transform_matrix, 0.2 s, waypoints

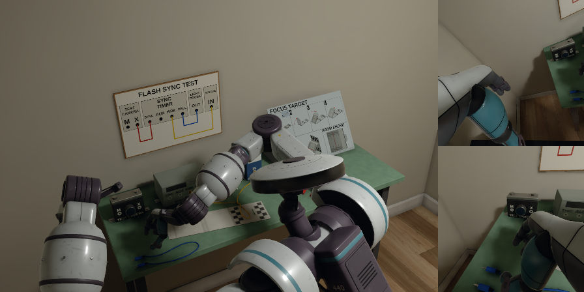R 691 147 64, 22 51 -83, 93 -38 1, 40, tips 22 17 145, 22 100 147, 9 55 93. L 591 424 326, 0 0 -100, -100 0 0, 119, tips 22 14 152, 30 -130 154, 6 -130 154. Base. Camera -387 816 1162, 62 -61 -50, -72 -69 -6
right matrix: 0.312 0.925 0.216 0.691 0.770 -0.379 0.513 0.147 0.557 0.006 -0.830 0.064; gripper: 0.040; thumb: 0.022 0.017 0.145; index: 0.022 0.100 0.147; middle: 0.009 0.055 0.093
left matrix: 0.001 -1.000 0.000 0.591 -1.000 -0.001 0.000 0.424 0.000 0.000 -1.000 0.326; gripper: 0.119; thumb: 0.022 0.014 0.152; index: 0.030 -0.130 0.154; middle: 0.006 -0.130 0.154
base: 0.000 0.000 0.000

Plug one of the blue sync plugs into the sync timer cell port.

right matrix: 0.328 0.920 0.216 0.710 0.763 -0.393 0.513 0.180 0.557 -0.003 -0.831 0.040; thumb: 0.021 0.017 0.145; middle: 0.009 0.055 0.092
left matrix: 0.000 -1.000 0.000 0.592 -1.000 0.000 0.000 0.424 0.000 0.000 -1.000 0.325
